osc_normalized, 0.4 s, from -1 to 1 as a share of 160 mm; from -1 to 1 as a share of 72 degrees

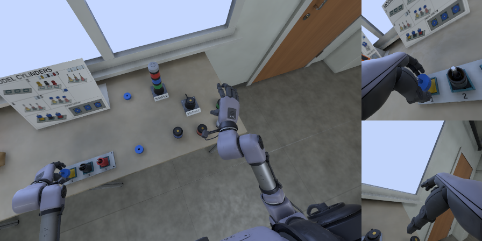R 457 -266 1124, 72 -13 -68, 57 -46 68, 96, tips 15 -12 123, 26 105 124, 5 106 125, -16 106 122, -40 102 103. L 430 495 914, -1 -1 -100, -95 -32 1, 52, tips 15 -13 124, 24 -80 125, 5 -80 125, -11 -40 65, -27 -38 59. Base. Camera 213 -19 1685, 34 -12 -93, -34 -94 0

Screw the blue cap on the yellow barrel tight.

[0.000, 0.000, 0.000, 0.000, 0.000, 0.000, -1.00, 0.000, 0.000, 0.000, 0.000, 0.000, 0.000, 0.000, 0.000, 0.000, 0.000, 0.000, 0.000, 0.000, 0.000, 0.000, 0.002, 0.009, 0.002, 0.004, -0.003, 0.645, -0.10, 0.000, 0.000, 0.000, 0.000, 0.000, 0.000, 0.000, 0.000, 0.000, 0.000, 0.000, 0.000, 0.000, 0.000, 0.000, 0.000, 0.000, 0.000]
